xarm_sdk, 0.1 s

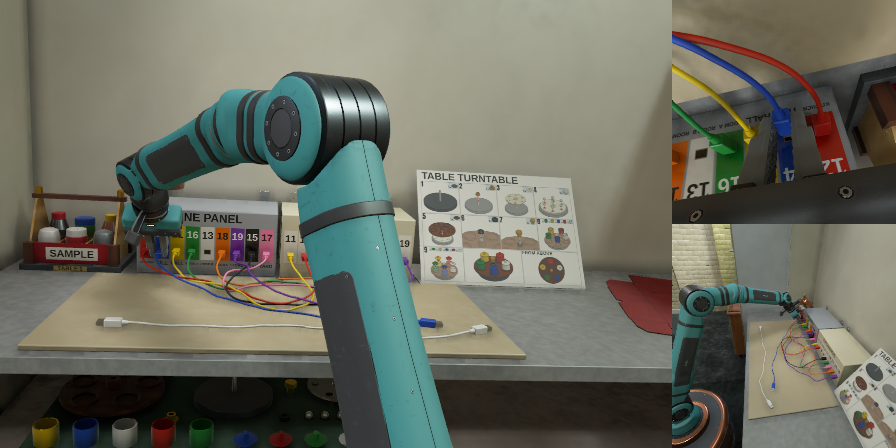R 909 296 65, 58 -10 -81, 16 99 0, 14. Camera -344 260 381, 94 -27 -19, -26 -96 6
arm.set_servo_cartesian([908.5, 296.1, 65.2, 180.0, 36.1, 170.6])
arm.set_gripper_position(107)

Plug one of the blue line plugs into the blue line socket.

arm.set_servo_cartesian([914.7, 295.3, 65.4, 179.7, 35.6, 170.5])
arm.set_gripper_position(0)
